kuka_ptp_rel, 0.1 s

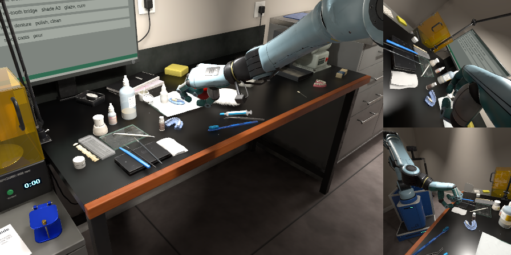R joints -22 -3 47 80 84 38 -135, 859 402 114, 42 29 -86, 1 95 33, 5, tips 21 40 128, 21 72 130, 8 52 88, -12 48 79, -25 46 71. Camera -30 316 542, 86 9 -50, 11 -99 1

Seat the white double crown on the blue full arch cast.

PTP_REL {A1 0.06, A2 -0.16, A3 -0.03, A4 0.22, A5 -0.02, A6 0.05, A7 -0.02}
